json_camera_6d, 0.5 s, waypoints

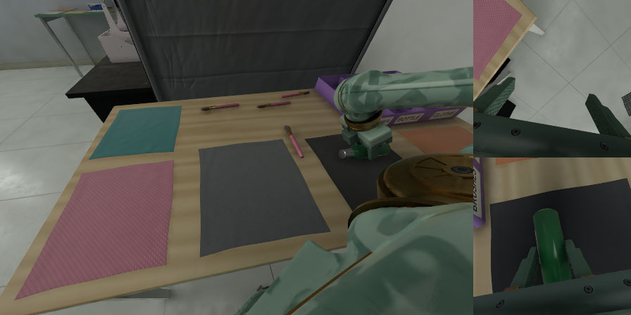R 375 -23 464, 57 52 63, 16 68 -72, 40. L -540 96 126, 0 66 75, -76 49 -43, 110. Base. Head -40 49. Camera 369, 0 -66 -75
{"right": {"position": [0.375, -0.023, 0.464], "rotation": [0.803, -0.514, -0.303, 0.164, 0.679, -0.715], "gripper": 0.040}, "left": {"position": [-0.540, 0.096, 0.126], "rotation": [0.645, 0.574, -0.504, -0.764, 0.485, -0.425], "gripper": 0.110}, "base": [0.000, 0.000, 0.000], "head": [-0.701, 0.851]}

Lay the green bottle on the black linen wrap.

{"right": {"position": [0.377, -0.017, 0.475], "rotation": [0.801, -0.517, -0.303, 0.173, 0.684, -0.709], "gripper": 0.026}, "left": {"position": [-0.541, 0.096, 0.126], "rotation": [0.645, 0.575, -0.504, -0.764, 0.485, -0.425], "gripper": 0.110}, "base": [0.000, 0.000, 0.000], "head": [-0.701, 0.851]}
